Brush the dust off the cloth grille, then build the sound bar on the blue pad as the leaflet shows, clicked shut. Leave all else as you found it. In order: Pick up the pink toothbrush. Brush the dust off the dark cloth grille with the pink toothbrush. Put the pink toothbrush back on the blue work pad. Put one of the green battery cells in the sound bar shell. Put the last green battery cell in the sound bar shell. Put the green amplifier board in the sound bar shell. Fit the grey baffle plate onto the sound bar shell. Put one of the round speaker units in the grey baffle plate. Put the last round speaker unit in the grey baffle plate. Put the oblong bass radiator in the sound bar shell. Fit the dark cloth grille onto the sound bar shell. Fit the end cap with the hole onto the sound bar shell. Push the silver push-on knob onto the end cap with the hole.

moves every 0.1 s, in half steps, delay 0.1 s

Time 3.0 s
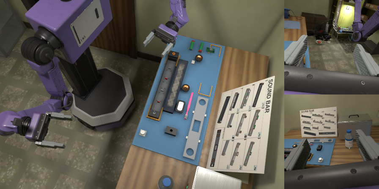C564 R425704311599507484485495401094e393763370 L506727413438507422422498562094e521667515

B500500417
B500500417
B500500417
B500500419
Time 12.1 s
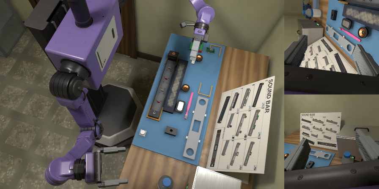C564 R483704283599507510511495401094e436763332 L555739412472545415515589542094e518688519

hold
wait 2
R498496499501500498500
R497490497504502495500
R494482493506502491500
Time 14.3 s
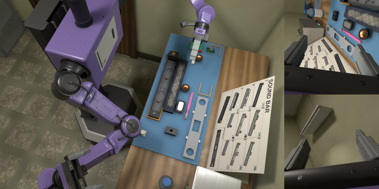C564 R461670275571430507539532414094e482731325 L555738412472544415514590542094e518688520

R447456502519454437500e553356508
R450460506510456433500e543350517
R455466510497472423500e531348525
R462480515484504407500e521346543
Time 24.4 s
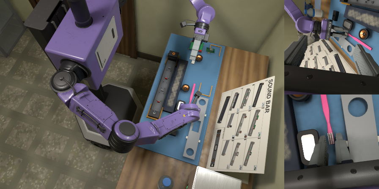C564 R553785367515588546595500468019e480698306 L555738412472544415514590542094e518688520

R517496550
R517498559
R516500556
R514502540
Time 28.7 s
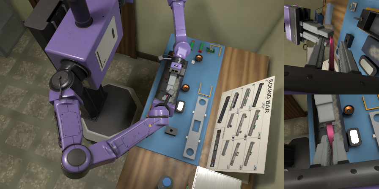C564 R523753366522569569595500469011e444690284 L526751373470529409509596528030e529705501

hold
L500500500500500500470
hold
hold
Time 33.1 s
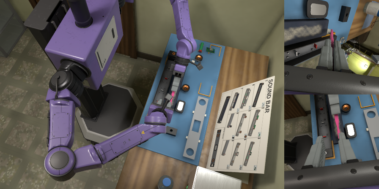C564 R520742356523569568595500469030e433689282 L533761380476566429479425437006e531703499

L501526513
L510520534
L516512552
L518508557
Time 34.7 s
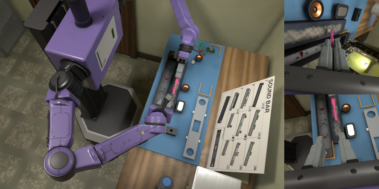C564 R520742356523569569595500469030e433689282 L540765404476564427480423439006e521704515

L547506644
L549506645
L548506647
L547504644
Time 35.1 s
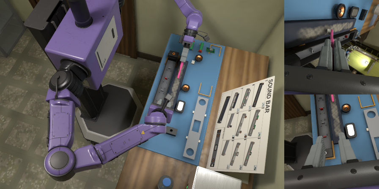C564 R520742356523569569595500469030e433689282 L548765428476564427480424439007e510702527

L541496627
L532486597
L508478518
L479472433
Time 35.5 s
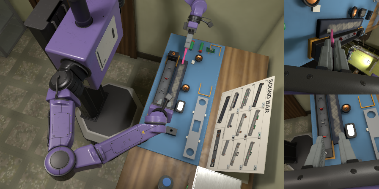C564 R520742356523569568595500469030e433689282 L555764449476566428480424438006e503699532

L456480359
L441488321e563512452
L435496303e576522436
L433496298e586524416
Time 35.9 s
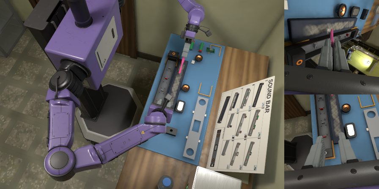C564 R520742356523569568595500468030e433689282 L548761426476566429479425437006e509699528

L433496298e594520391
L433498303
L443508332
L458516375
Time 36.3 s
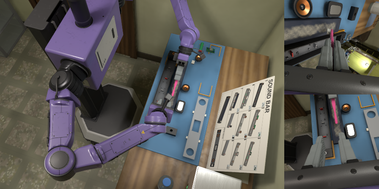C564 R520742356523569568595500469030e433689282 L536761392475566429479425437006e524703511

L482524448
L505524515
L525518577
L536510614
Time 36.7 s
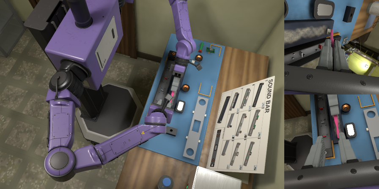C564 R520742356523569569595500469030e433689282 L533765384476565428479424438006e530705501

L544506636
L548506642
L549506645
L549504645
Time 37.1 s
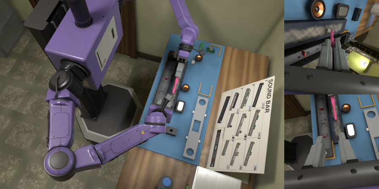C564 R520742356523569569595500468030e433689282 L540765406476564427480423440006e520705516

L548506647
L547504644
L548504642
L546506637
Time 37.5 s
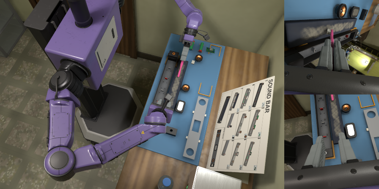C564 R520742356523569569595500469030e433689282 L549765430476564427480423440006e510702527

L539506617
L529506587
L518506552
hold
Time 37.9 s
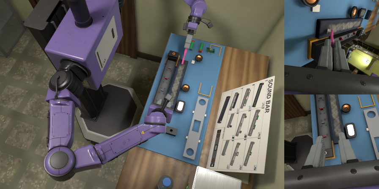C564 R520742356523569568595500468030e433689282 L554765448476564427480423439006e503700532

hold
L503504503
hold
L503504503
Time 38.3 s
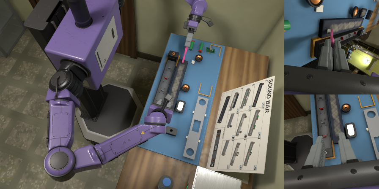C564 R520742356523569568595500469030e433689282 L555765449476564427480424439006e503700532

L500492494
L495482476
L478474426
L459474373
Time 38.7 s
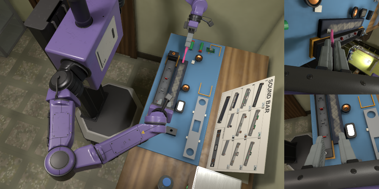C564 R520742356523569568595500469030e433689282 L555764448476566429479425437006e503699532

L444482329e556512458
L438492307e575518438
L434498296e588522415
L432498295e594518396
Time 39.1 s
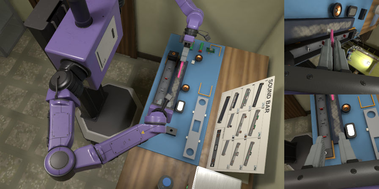C564 R520742356523569568595500469030e433689282 L545761419476566429479425437006e511701526

L431500302e589520381
L438504317e580516373
L456516370
L476526432
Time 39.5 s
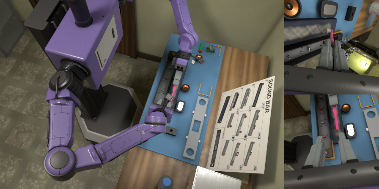C564 R520742356523569568595500468030e433689282 L534762386476566429479425437006e527704507

L504526510
L523520572
L535512616
L544508636
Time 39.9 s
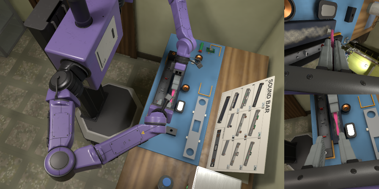C564 R520742356523569568595500469030e433689282 L535765387476565428479424438006e528706503

L548508647
L550506650
L548508649
L548506649
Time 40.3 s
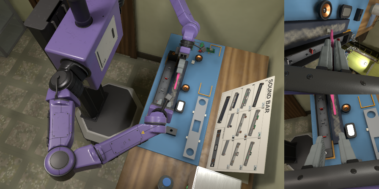C564 R520742356523569569595500469030e433689282 L542765411476564427480423440006e517705519

L549506651
L549504651
L548502647
L542494625
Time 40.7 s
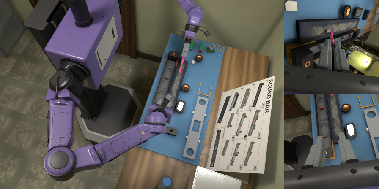C564 R520742356523569569595500469030e433689282 L550765436476565427480424439007e507701529

L521482560
L496472483
L467474396
L448484336e553516461
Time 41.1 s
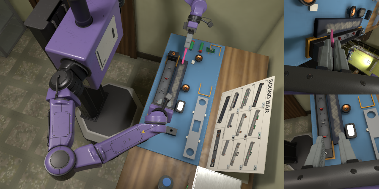C564 R520742356523569568595500469030e433689282 L553762444476566429480425437006e503699532

L436496306
L434498294
L433498294498498499500
L432498295
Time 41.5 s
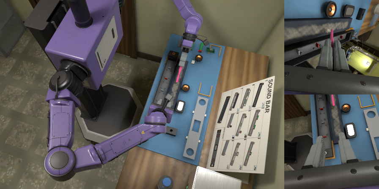C564 R520742356523569568595500468030e433689282 L543762412476566429479425437006e514702523

L438504317
L452512353
L475522423
L498528495
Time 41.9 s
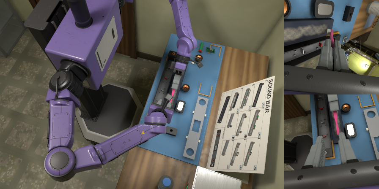C564 R520742356523569568595500468030e433689282 L533763382476566429479425437006e529704503

L521524565
L534512609
L544508636
L547506646
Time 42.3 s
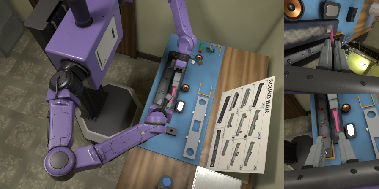C564 R520742356523569568595500469030e433689282 L536765392477565427480424439006e526706507

L548508649
L550508650
L551508650
L550506650
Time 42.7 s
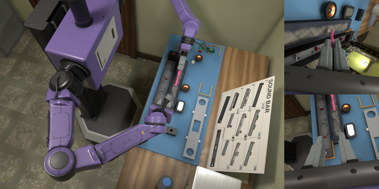C564 R520742356523569569595500469030e433689282 L544766416476563426480422440006e515704522

L548506649
L545506644
L539506622
L530506592
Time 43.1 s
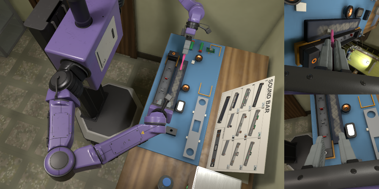C564 R520742356523569569595500468030e433689282 L552766440476564427480423439006e506701530

L518504552
hold
hold
hold
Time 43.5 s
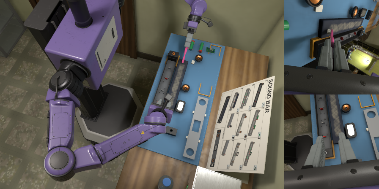C564 R520742356523569568595500468030e433689282 L555765449476564427480423439006e503700532

L502506505
L501504503
L500494496
L494482478
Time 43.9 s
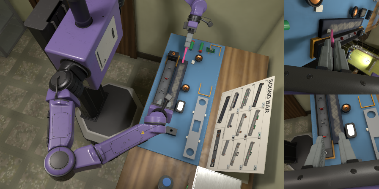C564 R520742356523569568595500469030e433689282 L555765449476564427480423439006e503700532

L477476428
L460474374e534512475
L444484329
L438492307
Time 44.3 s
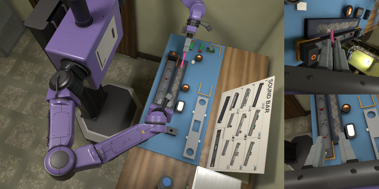C564 R520742356523569568595500469030e433689282 L550762436476566429479425437006e505700531

L434496296
L432498295
L431500302
L438506317
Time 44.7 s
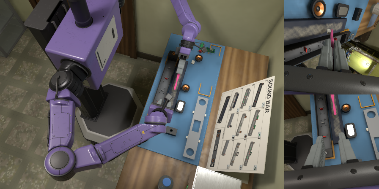C564 R520742356523569568595500469030e433689282 L539762401476566429479425437006e519703518

L456516370
L478526433
L504526510
L525520573
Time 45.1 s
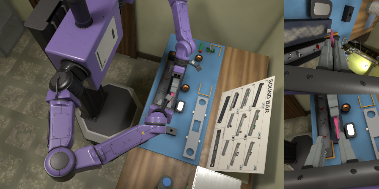C564 R520742356523569569595500469030e433689282 L532765380476566429479425437006e530706500

L537512616
L546510637
L548510647
L550508650
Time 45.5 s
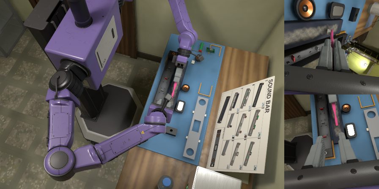C564 R520742356523569568595500468030e433689282 L538766399476564427480423440007e523706512

L549508651
L551508652
L551508652
L550506650
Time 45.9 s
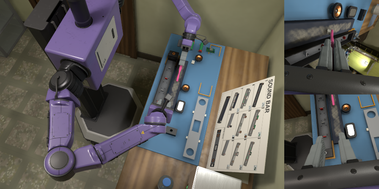C564 R520742356523569569595500469030e433689282 L546766423476563426480422440006e512703525

L546500642
L540494626
L519482564
L497472486
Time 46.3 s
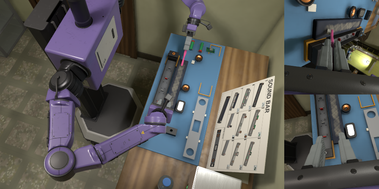C564 R520742356523569568595500469030e433689282 L554765446477565427480424439006e504700532

L468476397
L448486336e553516461
L437494304e575526438
L433498294e588528417
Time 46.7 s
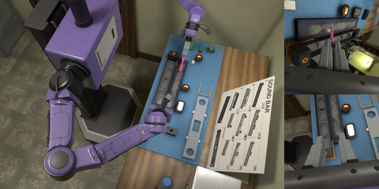C564 R520742356523569568595500469030e433689282 L548762429476567429479425437006e507700529

L431498293e593526398
L432498295
L438504317
L452512353
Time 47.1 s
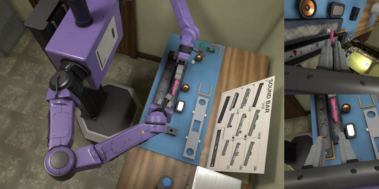C564 R520742356523569568595500469030e433689282 L537762394476566429479425437006e522705513

L472522424
L498526495
L521522565
L536514607
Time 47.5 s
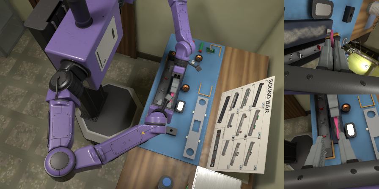C564 R520742356523569569595500469030e433689282 L533765382476566428479425438006e530707500

L545510635
L548510647
L549508651
L549508651
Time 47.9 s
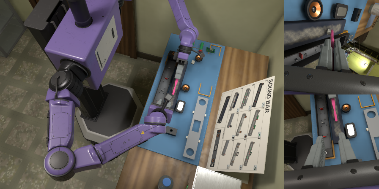C564 R520742356523569569595500468030e433689282 L540766403476564426480423440006e521707515

L549506651
L550506650
L550506650
L547508644
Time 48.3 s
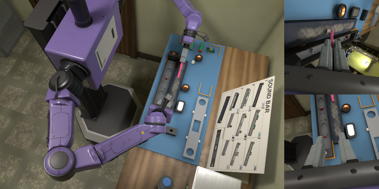C564 R520742356523569569595500469030e433689282 L548766428477564427480423439006e510703527

L540508620
L529506589
L517506554
hold
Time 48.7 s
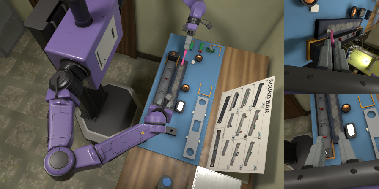C564 R520742356523569568595500468030e433689282 L554766446476565428480424438006e504700532

hold
hold
hold
L500494496
L494482478
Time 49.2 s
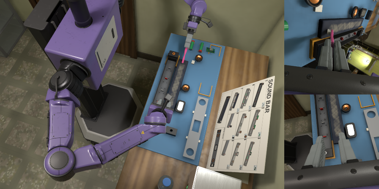C564 R520742356523569568595500469030e433689282 L554766448476564427480423439006e503700532

L479476429
L462476375e533510477
L444484329e557522456
L438492307
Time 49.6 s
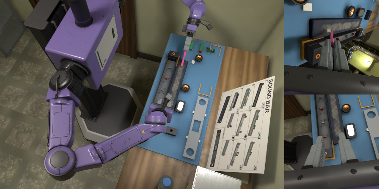C564 R520742356523569568595500469030e433689282 L551763439476566429479425437006e505700531

L434496296
L432498295
L434500301
L439506320
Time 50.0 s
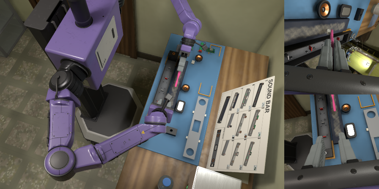C564 R520742356523569568595500469030e433689282 L541762405476566429479425437006e519704517

L457516371
L477526435
L504526512
L522520574
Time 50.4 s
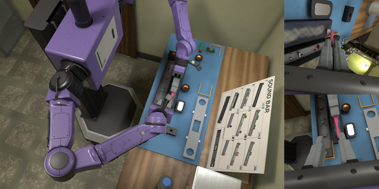C564 R520742356523569568595500469030e433689282 L532764380476566429479425437006e530707499

L537512616
L545510639
L548508647
L550510650
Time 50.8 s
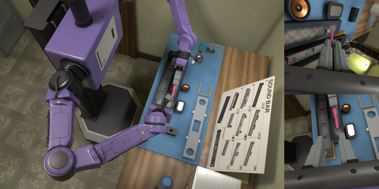C564 R519742356523569568595500468030e433689282 L537766395477564427479424439006e523707511

L551508652
L550510654
L550510654
L549508651
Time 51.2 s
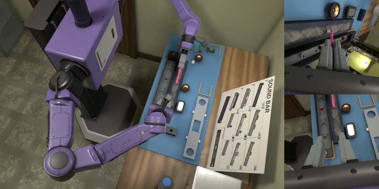C564 R520742356523569569595500468030e433689282 L545766420476564427480423440006e512704525

L547502644
L542492625
L520482562
L496472483
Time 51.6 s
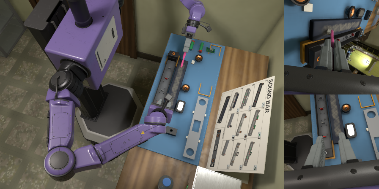C564 R520742356523569569595500469030e433689282 L553766444477565427480424438006e504701532

L467474396e528512479
L448486336
L437496304
L434498294
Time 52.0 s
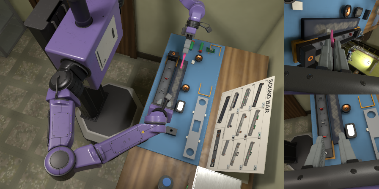C564 R520742356523569568595500469030e433689282 L549762433476566429479425437006e507701529

L433498294
L431498297
L440504318
L451514355
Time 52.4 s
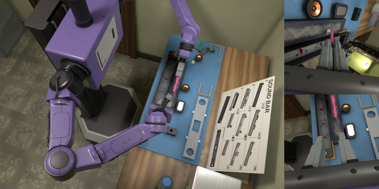C564 R520742356523569568595500469030e433689282 L538762398476566429479425437006e522706513

L475522423
L496528494
L519522564
L536514609
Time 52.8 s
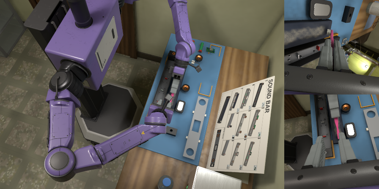C564 R520742356523569569595500469030e433689282 L532765380476566429479425437006e530708500

L546510637
L548508647
L550508650
L550506650
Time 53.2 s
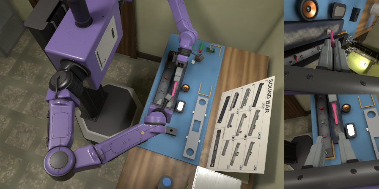C564 R520742356523569569595500468030e433689282 L539766400476563426480423440006e521708515

L551508652
L551508652
L549508651
L547508646
